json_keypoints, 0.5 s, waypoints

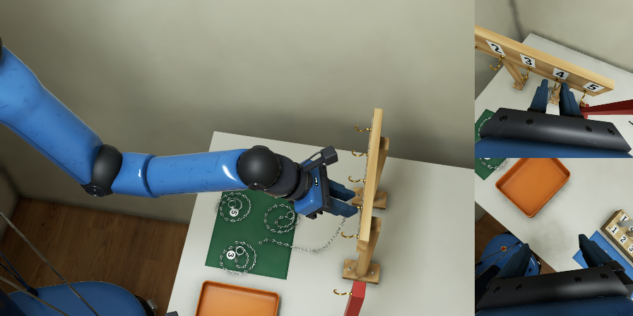R 464 4 100, 31 24 -92, 88 -44 18, 94. L 685 376 250, 70 30 -65, 41 -91 2, 25. Camera 758 -260 1422, -22 48 -85, 93 38 -3
{"right": {"points": [426.9, -24.3, 210.0, 413.5, 29.3, 89.2, 514.0, -20.4, 109.8]}, "left": {"points": [601.1, 339.7, 327.6, 694.3, 355.3, 250.3, 676.0, 396.4, 249.5]}}

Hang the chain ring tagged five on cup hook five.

{"right": {"points": [426.9, -24.4, 210.0, 413.5, 29.2, 89.2, 514.1, -20.5, 109.8]}, "left": {"points": [579.5, 333.0, 331.2, 680.6, 331.7, 254.2, 645.7, 408.1, 252.8]}}
